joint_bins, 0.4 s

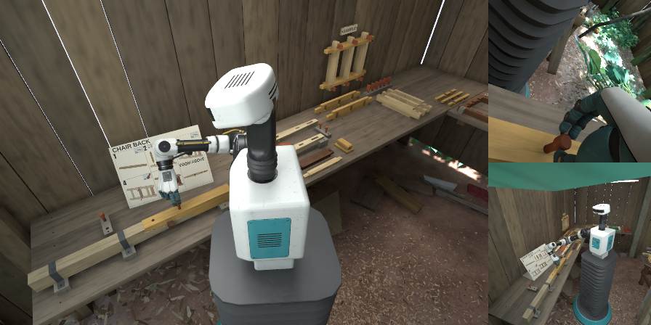R joints 3 57 111 98 -96 -78, 333 -337 147, 1 3 -100, -20 98 2, 21, tips 16 29 124, 23 64 125, 7 64 125, -10 43 56, -22 41 51. Torso joints 408. Base. Camera 23 465 1019, 2 -76 -65, -100 3 -6

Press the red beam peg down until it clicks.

147 119 110 122 105 126 78 128 128 128 128 128 128 128 128 128 128 127 131 129 127 132 128 128 128 128
